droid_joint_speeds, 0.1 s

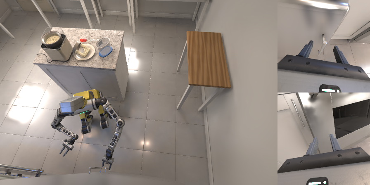R joints -1 41 -39 119 -60 -92 -90, 413 -354 517, 71 -71 0, -71 -71 0, 40. L joints 75 28 -94 68 -107 25 11, 663 84 487, 62 -45 -64, -59 -81 0, 68. Torso joints 15. Base. Camera 781 471 2204, -45 9 -89, 26 96 -4

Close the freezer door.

[0.00, 0.00, 0.00, 0.00, 0.00, 0.00, 0.00, 0.64, 0.12, 0.54, 0.06, 0.82, -0.38, 0.21, 0.46, 0.30, 0.000, 0.000, 0.000, 0.00]
